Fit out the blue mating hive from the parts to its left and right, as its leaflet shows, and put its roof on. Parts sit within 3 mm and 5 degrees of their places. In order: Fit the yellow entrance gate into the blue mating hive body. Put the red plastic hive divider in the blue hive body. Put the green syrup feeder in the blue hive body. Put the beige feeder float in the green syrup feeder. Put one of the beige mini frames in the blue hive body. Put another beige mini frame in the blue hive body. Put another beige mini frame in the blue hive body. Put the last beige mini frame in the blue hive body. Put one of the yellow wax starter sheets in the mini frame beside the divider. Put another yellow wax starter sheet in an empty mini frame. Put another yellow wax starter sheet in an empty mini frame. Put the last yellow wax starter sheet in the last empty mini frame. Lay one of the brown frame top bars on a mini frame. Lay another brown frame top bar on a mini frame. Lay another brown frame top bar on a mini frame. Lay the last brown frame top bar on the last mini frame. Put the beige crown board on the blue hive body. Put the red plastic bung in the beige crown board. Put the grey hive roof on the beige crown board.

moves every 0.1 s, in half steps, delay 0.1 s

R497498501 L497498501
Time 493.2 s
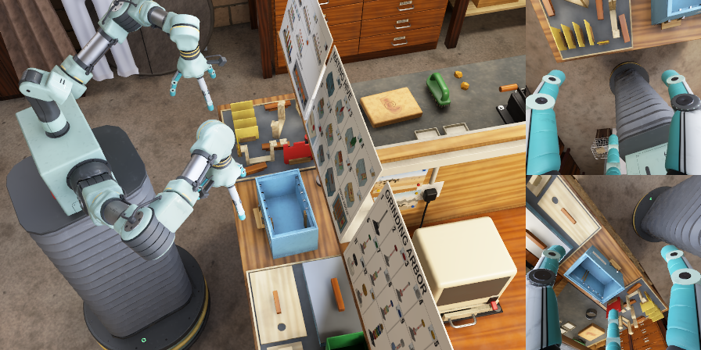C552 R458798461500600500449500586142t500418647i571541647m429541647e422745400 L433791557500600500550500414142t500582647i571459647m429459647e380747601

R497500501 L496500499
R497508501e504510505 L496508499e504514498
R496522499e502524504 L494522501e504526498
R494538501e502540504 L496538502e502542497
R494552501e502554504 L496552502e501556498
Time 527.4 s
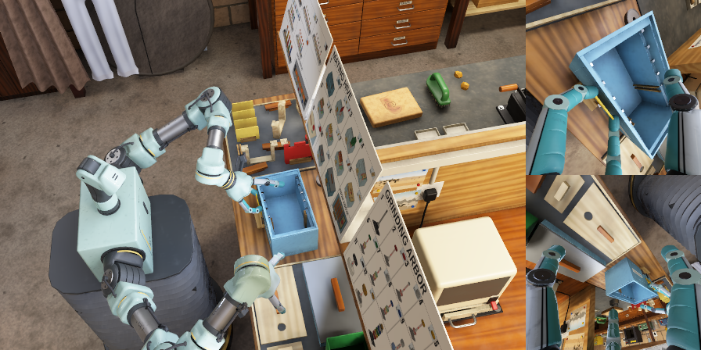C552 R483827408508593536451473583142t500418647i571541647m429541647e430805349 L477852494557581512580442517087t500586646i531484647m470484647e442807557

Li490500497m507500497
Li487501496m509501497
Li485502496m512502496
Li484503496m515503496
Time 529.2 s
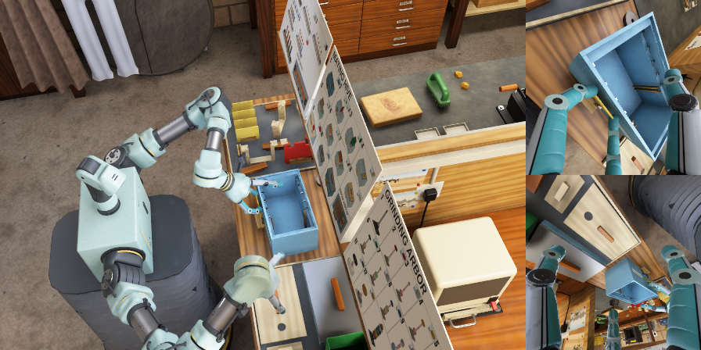C552 R483827408508593536451472583142t500418647i571541647m429541647e430806349 L477854495560579513577438517087t500586646i532484648m471484648e442808557

hold
Li494500499m501500498
Li491499497m502500497
Li488499496m502499497
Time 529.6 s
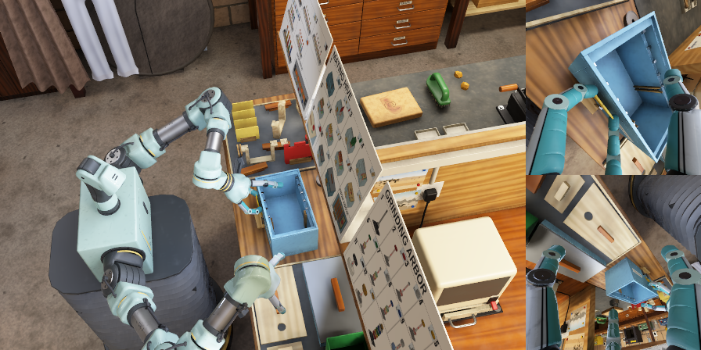C552 R483827408508593536451472583142t500418647i571541647m429541647e430806349 L477855495560579513577438516087t500586646i532484648m471484648e442808557

Li486499496m506500497
L497498501i485501496m511501497
Li486503497m516502497
L497498501
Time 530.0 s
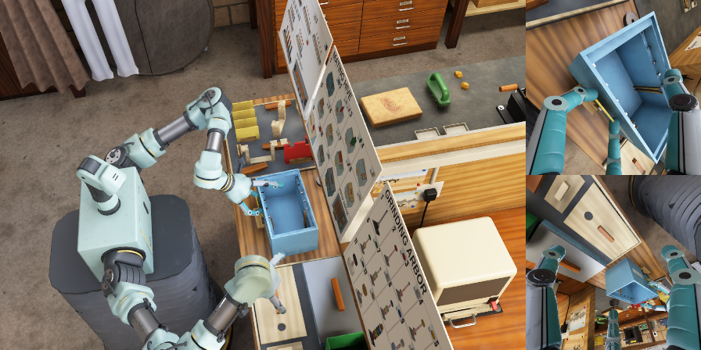C552 R483827408508593536452472583142t500418647i571541647m429541647e430806349 L477855495561579513577438516089t500586646i528482646m466482646e442808557

hold
hold
L498498499503500499500
L498498499507500500500
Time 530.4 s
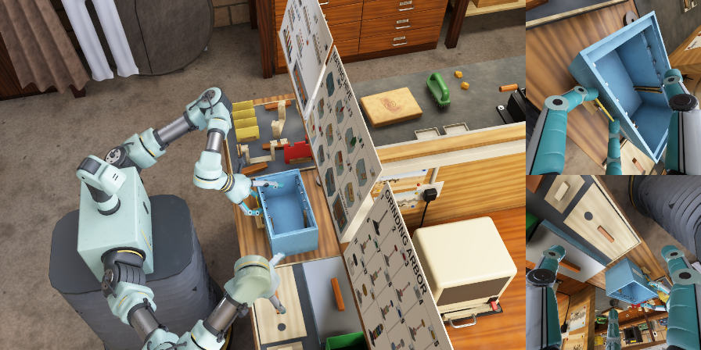C552 R483827408508593536451472583142t500418647i571541647m429541647e430806349 L477855495561578513577438516088t500586646i528483647m467483646e442808557

L499498494512500500500
L499500494513500502500e500474471
L500500493513500502500
L501500496513500502500
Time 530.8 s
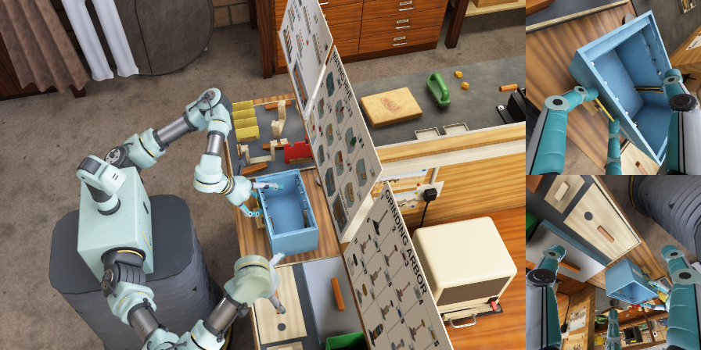C552 R483827408508593536452472583142t500418647i571541647m429541647e430806349 L478855494560578517577438513088t500586646i528482647m468483646e443806554

L499502497i499502500m506502501e499482480
L499504502i499503499m510503500
L499506502i498505499m512503500
L499508502i495506498m514503498
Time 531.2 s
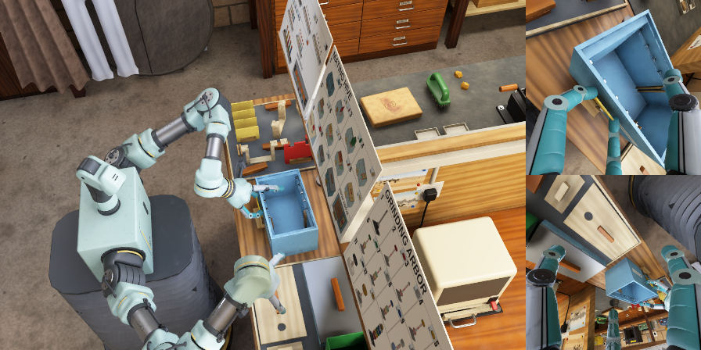C552 R483827408508593536451472583142t500418647i571541647m429541647e430806349 L478856493560577521577438510089t500586646i531483647m468483648e442802551

L501510503i491506498m516504496
L501510503i488506498m516504495
L501508503
L502506501
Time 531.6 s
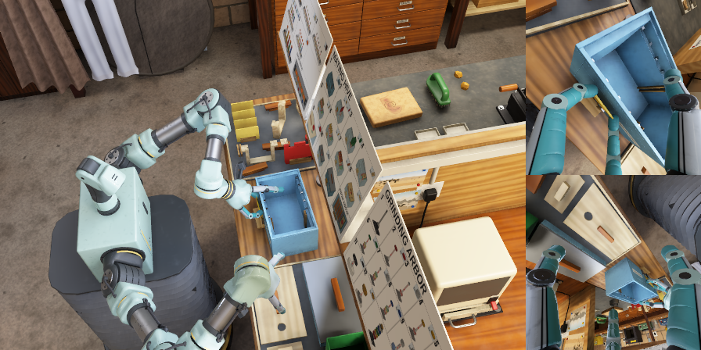C552 R483827408508593536451472583142t500418647i571541647m429541647e430806349 L477857493559577522578438510087t500586646i533485647m472484648e443802550

hold
L502502501498500499500
L502502504494502498500
L502502508488502497500
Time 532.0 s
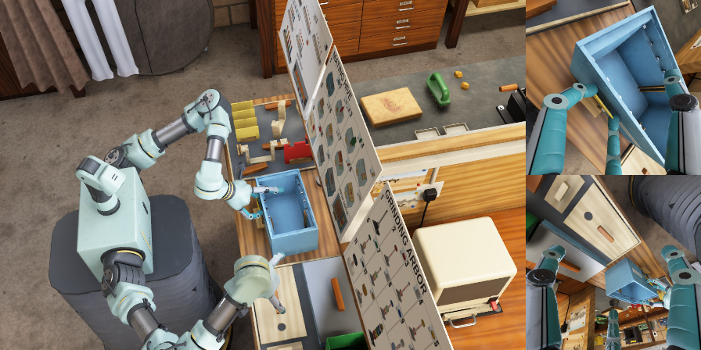C552 R483827408508593536451472583142t500418647i571541647m429541647e430806349 L477858493559577522578438510087t500586646i533485648m472484647e443803550

L500504512483504496500
L500504514482504495500
L500506514
L502506511491502496500i493499499m500499500
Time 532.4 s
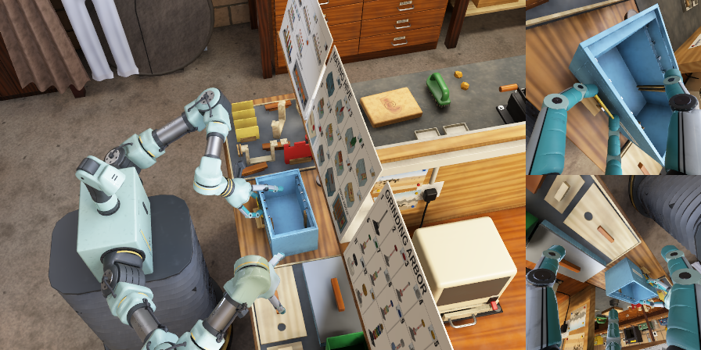C552 R483827408508593536451472583142t500418647i571541647m429541647e430806349 L477858494561578515577438514086t500586646i533485647m472485647e443805554

L502508508i489497498m501497499
L503508507i486496497m503496498
Li485498497m507497498
Li485500497m513499497
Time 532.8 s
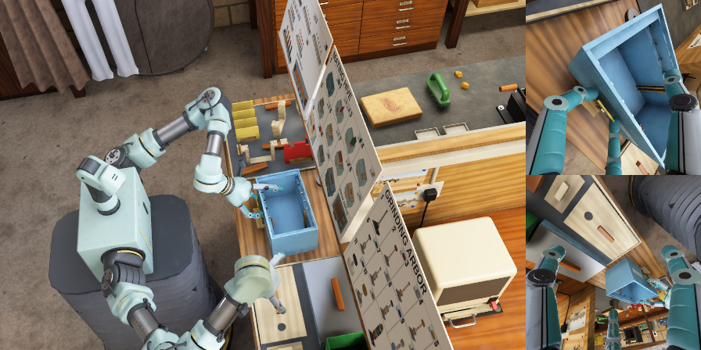C552 R483827408508593536452472583142t500418647i571541647m429541647e430806349 L478859495561578513576437515089t500586646i528482646m466482647e442807557

Li487502498m520501496
hold
L499502502
hold
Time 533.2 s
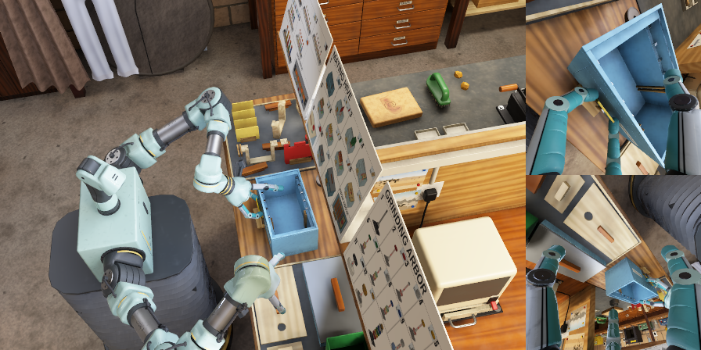C552 R483827408508593536451472583142t500418647i571541647m429541647e430806349 L477859495562578513576437515089t500586646i527482647m466481647e442808557

Li501502500
Li501504500
Li501505499
Li496506499
Li490507498
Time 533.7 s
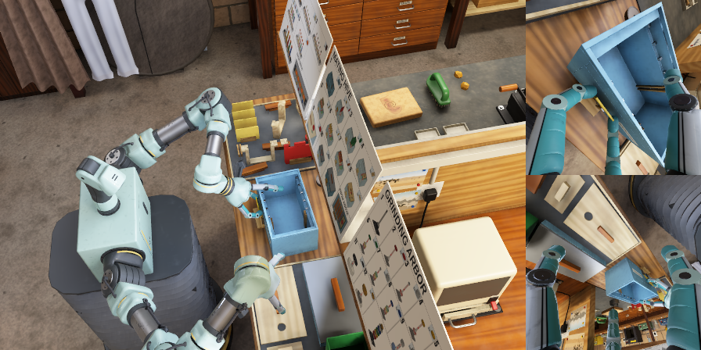C552 R483827408508593536451472583142t500418647i571541647m429541647e430806349 L477859494562578513576437515088t500586646i533483647m471483646e442808557

Li486507497
hold
L501498506497500501500
L502494504494498501500
L501488503493496503500
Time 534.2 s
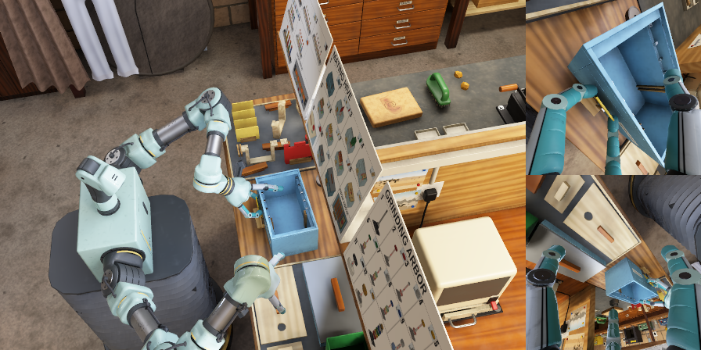C552 R483827408508593536451472583142t500418647i571541647m429541647e430806349 L477859494561578512576437516088t500586646i533484647m472483646e442808557

L501482503494496501500
L499482502
hold
L499490502
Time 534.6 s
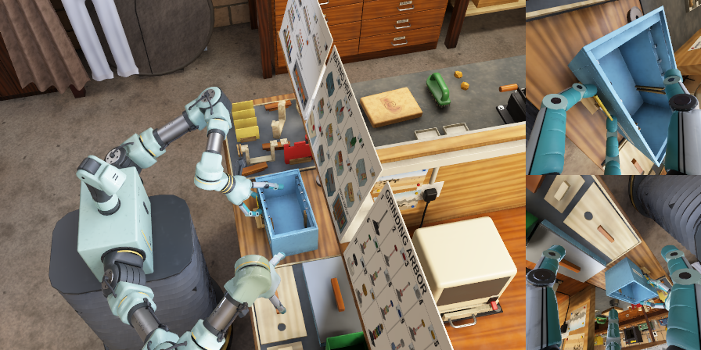C552 R483827408508593536451472583142t500418647i571541647m429541647e430806349 L477857495560579512577439519088t500586646i533484647m472481646e442808558

hold
hold
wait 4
L501496503498496499500
L499496502497494498500
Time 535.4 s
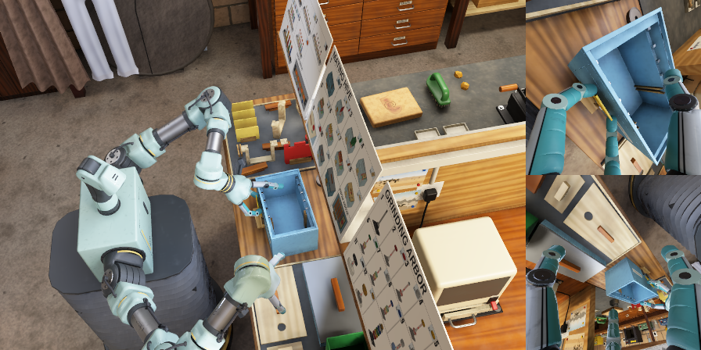C552 R483827408508593536452472583142t500418647i571541647m429541647e430806349 L477857495560579512577439520088t500586646i534484647m473481646e442807558

L500494500498490496500
L500494500498492496500
L500494500499494497500
L499496502
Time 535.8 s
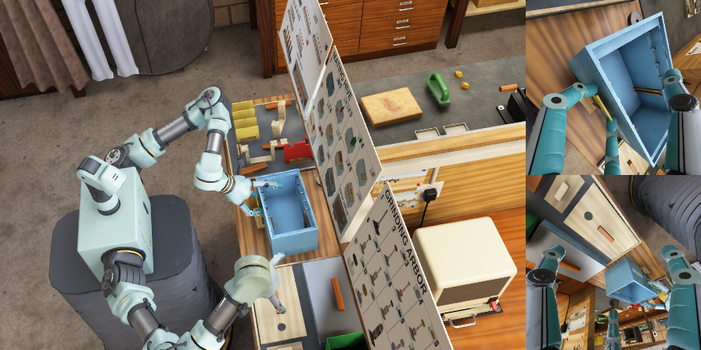C552 R483827408508593536451472583142t500418647i571541647m429541647e430806349 L478856494560579513575438524088t500586646i534485647m473481646e442807557

hold
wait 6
L498498503496500499500
L497498505492500497500
L497500508486498496500
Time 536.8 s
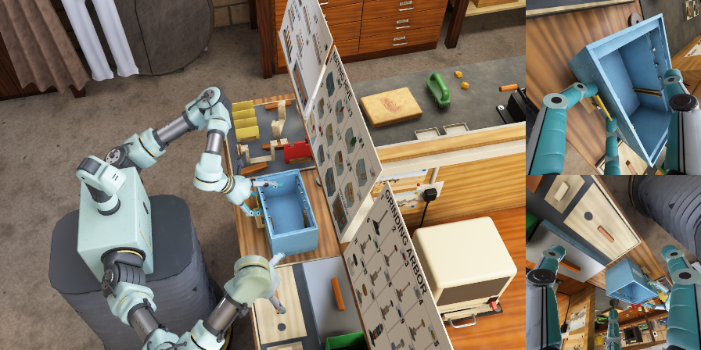C552 R483827408508593536451472583142t500418647i571541647m429541647e430806349 L478856494561578513574438525088t500586646i534486647m473480646e442806556

L496500509484498495500
L498500511483498496500
L496502509485500497500
L498504506
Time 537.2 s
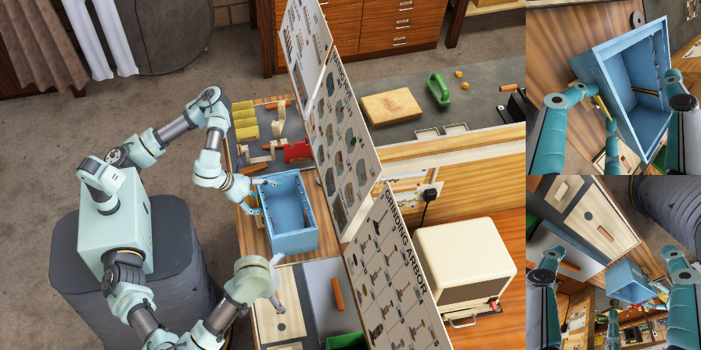C552 R483827408508593536451472583142t500418647i571541647m429541647e430806349 L477856495562578508573439531088t500586646i533487647m473480646e442809560

L498506503
L499508502
L499510502
L499510502
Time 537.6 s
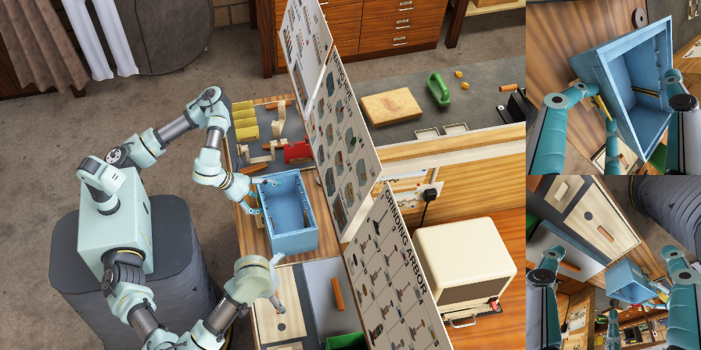C552 R483827408508593536451472583142t500418647i571541647m429541647e430806349 L477857496562578506573440533088t500586646i534487647m473480646e442812562

L498510503
hold
L499504504
L498504506
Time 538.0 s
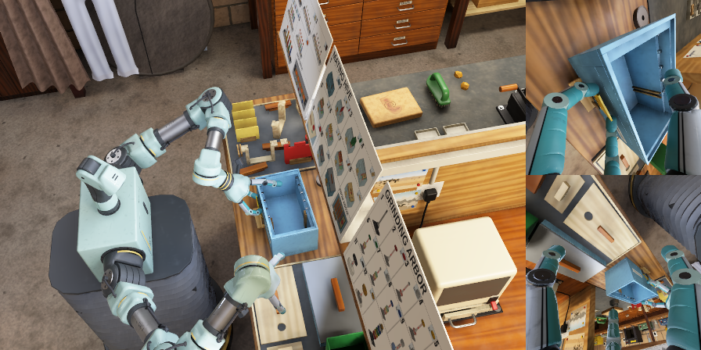C552 R483827408508593536452472583142t500418647i571541647m429541647e430806349 L477858496562578505573440533087t500586646i533488647m473480646e442812562

hold
L501504503504500501500
L501504498511498502500
L503506495515498503500
L503506492518498502500
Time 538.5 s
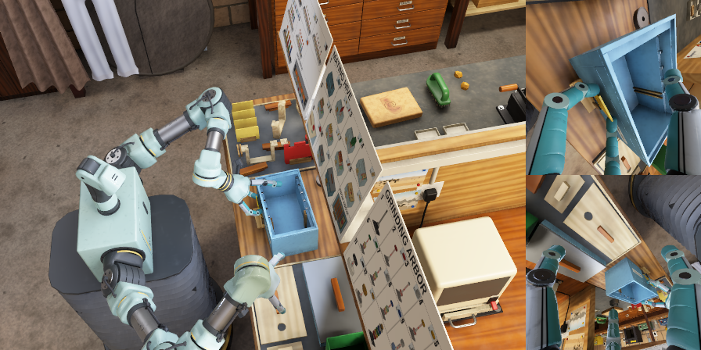C552 R483827408508593536451472583142t500418647i571541647m429541647e430806349 L477858496562578508573439532087t500586646i533488647m472480646e442812562

L503506495513498502500e504476469
L502506497
L502506501
L502508501
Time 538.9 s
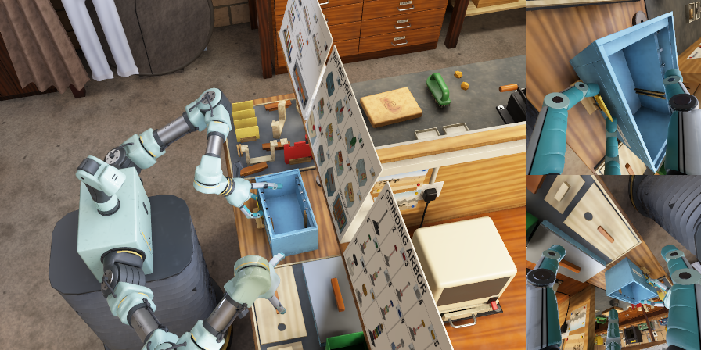C552 R483827408508593536451472583142t500418647i571541647m429541647e430806349 L477859494561578514573438528087t500586646i533488647m472480646e443808557

hold
L501506503
hold
hold
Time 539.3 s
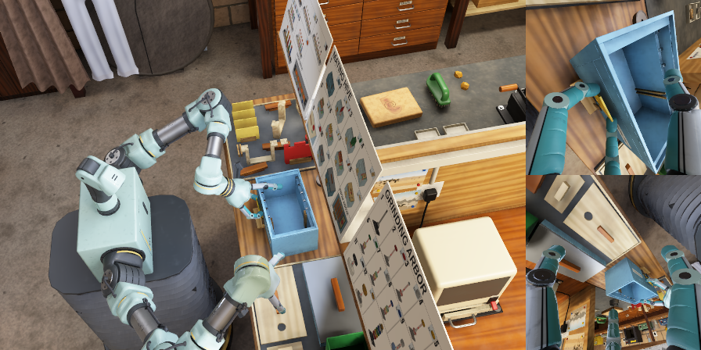C552 R483827408508593536451472583142t500418647i571541647m429541647e430806349 L477859494561578514573438528087t500586646i533489646m472480646e443808556

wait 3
L501500506497498501500
L500494507494496501500
L497486508493496500500
L497478508493496500500
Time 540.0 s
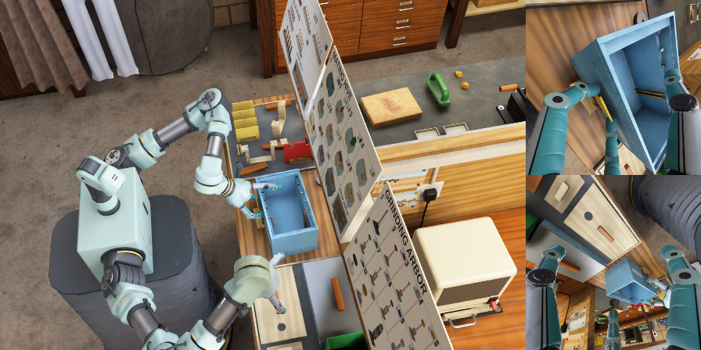C552 R483827408508593536451472583142t500418647i571541647m429541647e430806349 L477859494560578514573438530087t500586646i532488646m472479646e443808556

L497480505
hold
hold
hold
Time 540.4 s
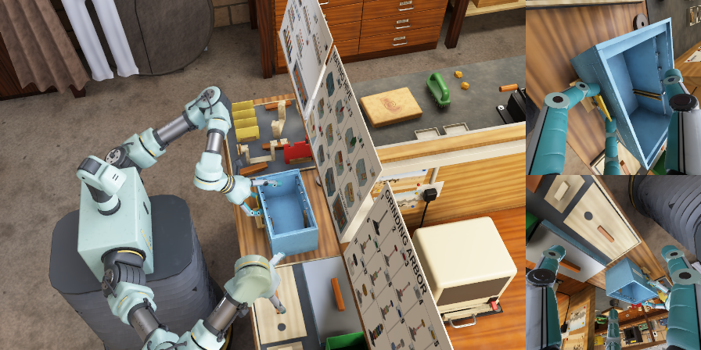C552 R483827408508593536451472583142t500418647i571541647m429541647e430806349 L477857495560579513573439533088t500586646i533489647m472479646e442807558

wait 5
L498498499503498499500
L499500497507494500500
L499500494510492499500
L500500493512492500500
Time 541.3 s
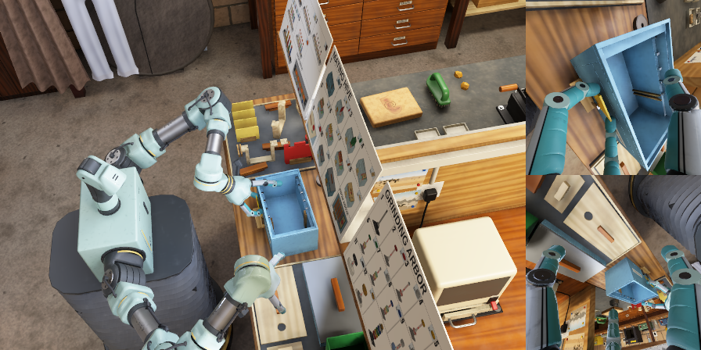C552 R483827408508593536451472583142t500418647i571541647m429541647e430806349 L477857495560579515572439533087t500586646i533489647m473478646e442806556

L499500494
L499502497
L500504500
L499506502
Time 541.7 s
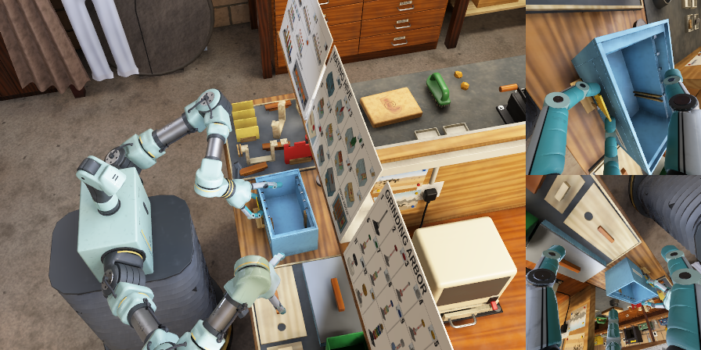C552 R483827408508593536452472583142t500418647i571541647m429541647e430806349 L477857494559578520571438532088t500586646i533490647m473478646e443804552

L499508502
L499508502
hold
L498502499
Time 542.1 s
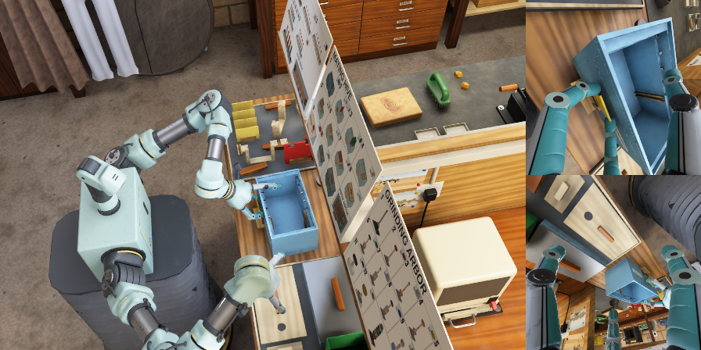C552 R483827408508593536451472583142t500418647i571541647m429541647e430806349 L477859494559578520571438532088t500586646i533490647m473478646e443805552

hold
L498500499
L498500503494500498500
L497500508488502497500
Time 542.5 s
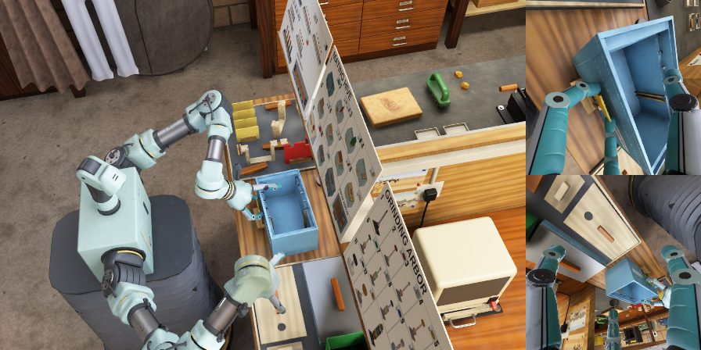C552 R483827408508593536451472583142t500418647i571541647m429541647e430806349 L478859493559578520571438532088t500586646i533490647m473478646e443805551

L497502512483502496500
L496502514483502496500
L497504512488502497500
hold
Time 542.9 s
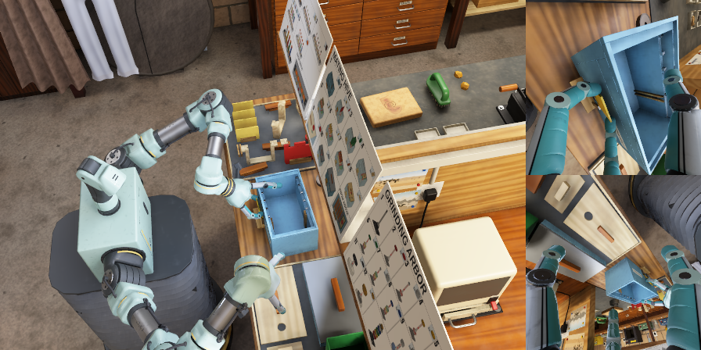C552 R483827408508593536452472583142t500418647i571541647m429541647e430806349 L477859494561578513571439536087t500586646i532491646m472478647e443808556

L498506506
L499506504
hold
hold
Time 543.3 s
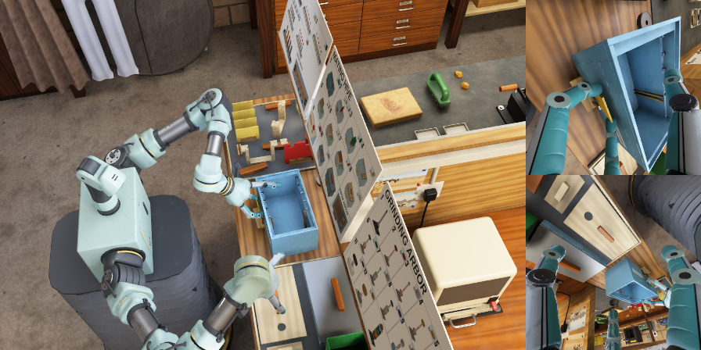C552 R483827408508593536451472583142t500418647i571541647m429541647e430806349 L477860495561578511570439537087t500586646i531491646m471479647e443810558

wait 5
L499500504502496501500
L499494504502492501500
L498484503503490502500
L498478503
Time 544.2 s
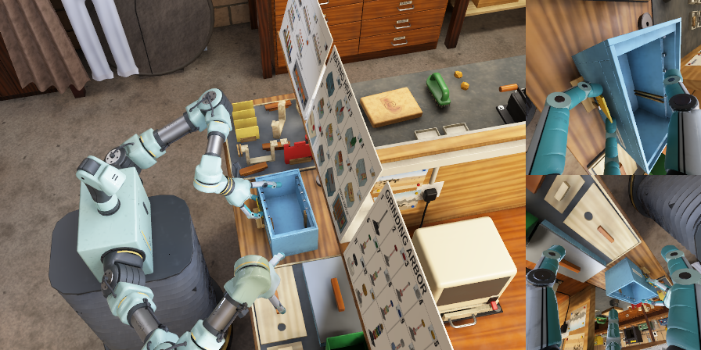C552 R483827408508593536452472583142t500418647i571541647m429541647e430806349 L477859495561578513570440538087t500586646i531492646m471478647e443809558

L496478502
hold
hold
hold
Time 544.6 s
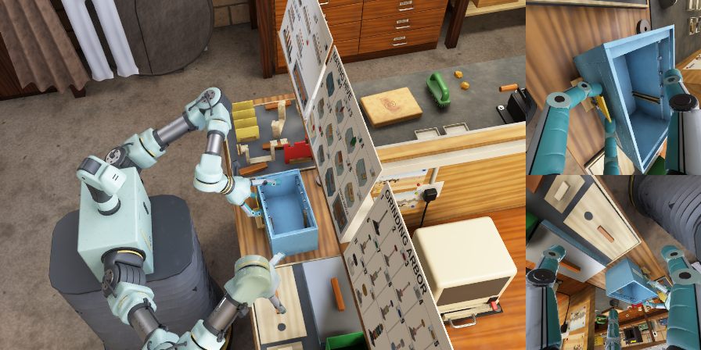C552 R483827408508593536451472583142t500418647i571541647m429541647e430806349 L477857495560579515569440539087t500586646i531491646m472477647e442807556

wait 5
L498498503496500499500
L498498506489500498500
L497500508483500496500
L498500511482500495500
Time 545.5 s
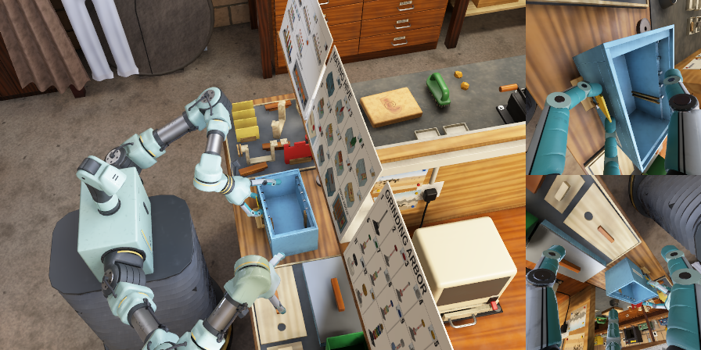C552 R483827408508593536452472583142t500418647i571541647m429541647e430806349 L477857495560579514569440540087t500586646i531491646m472477647e442807557

L498500511482500495500
L497500508483500496500
L498500506488500497500
L498502503
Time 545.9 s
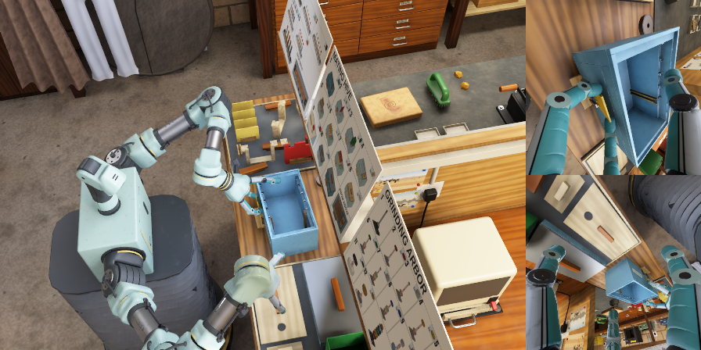C552 R483827408508593536451472583142t500418647i571541647m429541647e430806349 L477857496562578506568443545087t500586646i532491646m472477647e441811562

L498504503
L499506502
L499508502
L499508502
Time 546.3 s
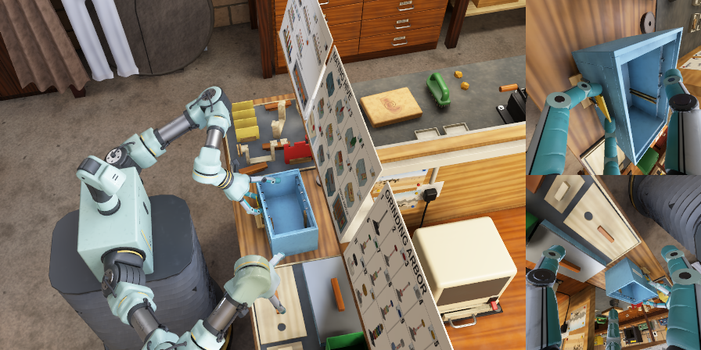C552 R483827408508593536451472583142t500418647i571541647m429541647e430806349 L477858496562578504568443547087t500586646i532491646m472477647e441813564

L498506503
hold
hold
L498502506
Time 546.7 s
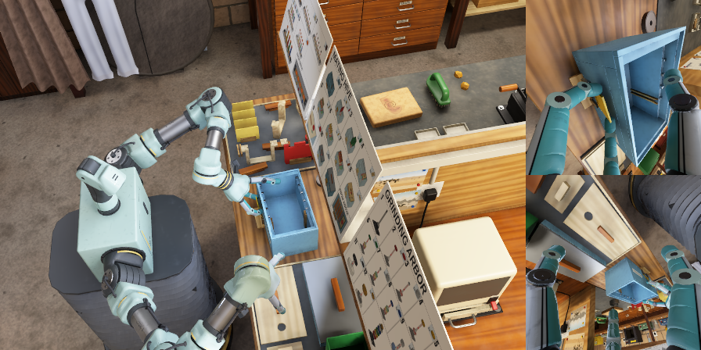C552 R483827408508593536451472583142t500418647i571541647m429541647e430806349 L477859496562578504568443547087t500586646i531492646m472477647e441814564

L498504503506498502500
L500504500512498503500
L501506496517496504500
L503504492517496504500
L502506494513496502500i496489501
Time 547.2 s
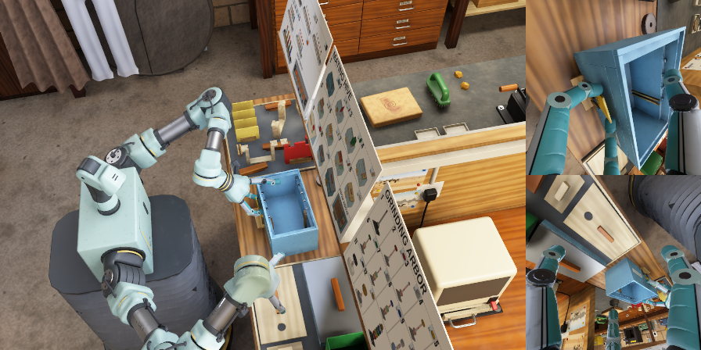C552 R483827408508593536451472583142t500418647i571541647m429541647e430806349 L477859496562578507568442545087t500586646i531492646m471477646e442812562

L502506497509498501500i496487501
L500502500i497487501
L501496503i494489499m510504497
Li499500500
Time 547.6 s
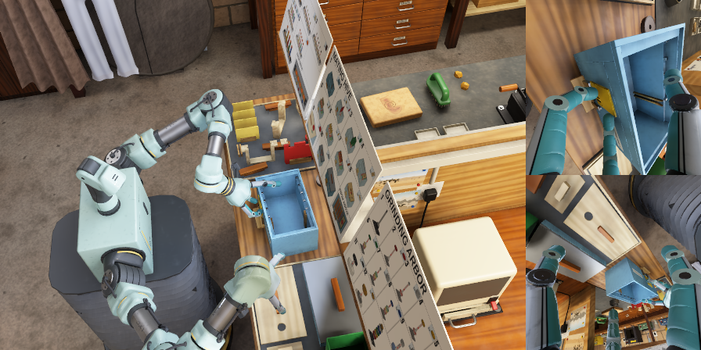C552 R483827408508593536452472583142t500418647i571541647m429541647e430806349 L477860495561579513568440542082t500586646i528481647m482480644e443810558

Li500504500
L497494501i502507500
hold
hold
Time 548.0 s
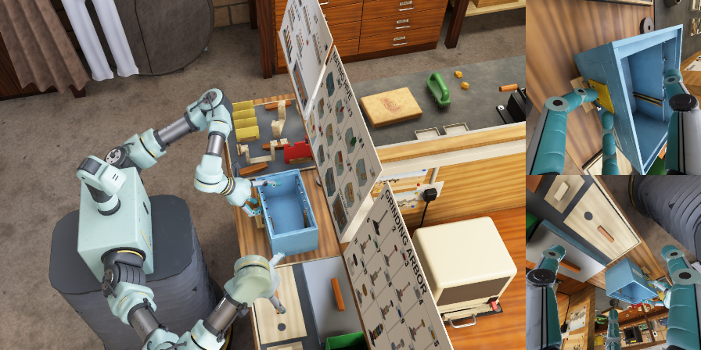C552 R483827408508593536451472583142t500418647i571541647m429541647e430806349 L477860495561578513568440542079t500586646i527482647m485481643e443810557

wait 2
L499498502500504500500
L499498502500510500500
L499498502500514500500
L501498503500516500500
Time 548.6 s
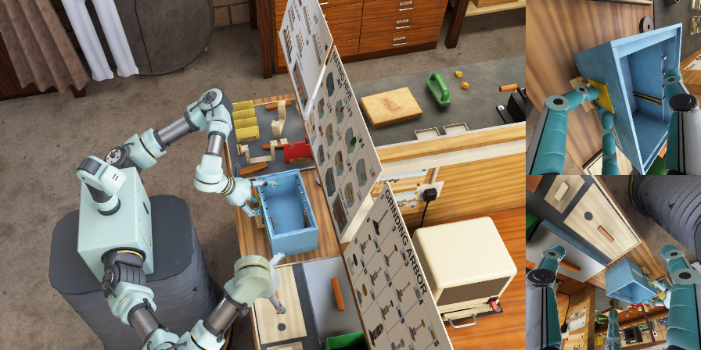C552 R483827408508593536451472583142t500418647i571541647m429541647e430806349 L477859495561578512569440541078t500586646i528484647m486481643e443810558

L501498503500516500500
L502498501500514500500
L502498501500512500500i499501500
Li499503500
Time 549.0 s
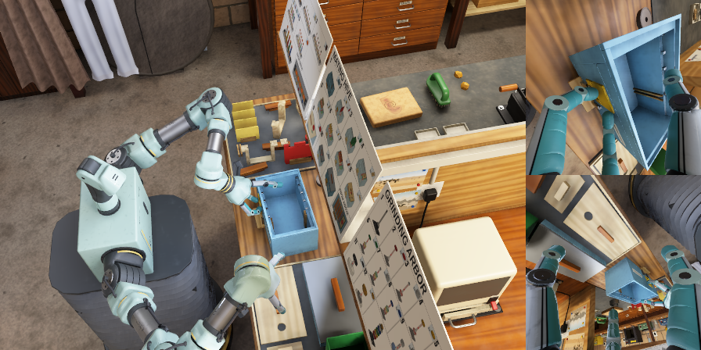C552 R483827408508593536451472583142t500418647i571541647m429541647e430806349 L478859495561579507572440535079t500586646i528483647m486482643e442811561

Li498505500
L499498502i497508499
Li497510499
Li496511498
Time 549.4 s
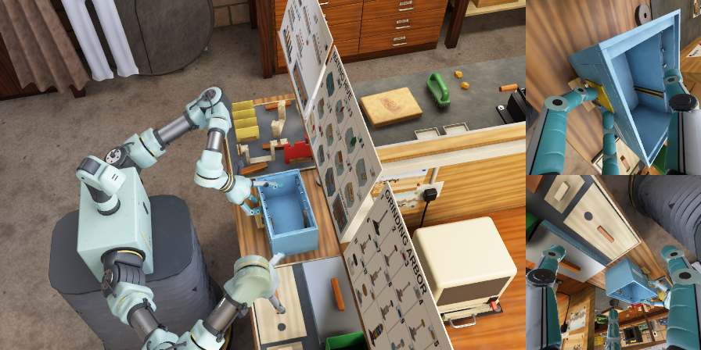C552 R483827408508593536451472583142t500418647i571541647m429541647e430806349 L478859495561579506573441533079t500586646i528482647m486482643e442812562

Li496512497
hold
Li497508497
Li498504499
